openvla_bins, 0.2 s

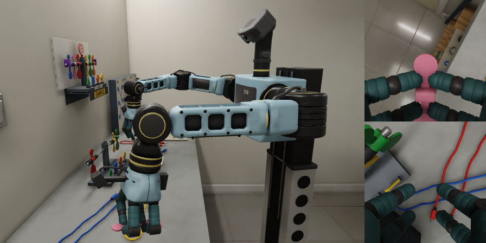R -223 65 1177, -3 97 26, 68 -16 71, 23, tips 19 -19 131, 19 21 132, -19 21 131, -19 -20 131. L -95 215 484, -19 97 15, -43 -22 88, 4, tips 19 10 108, 19 -10 108, -19 -10 108, -19 10 108. Base. Camera 470, 0 -97 -24

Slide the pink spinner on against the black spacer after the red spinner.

136 139 130 127 143 128 41 128 128 128 128 127 128 128 127 128 128 129 128 128 128 128 128 128 128 0 128 128 128 128 128 128 128 128 128 128 128 128 128 128 128
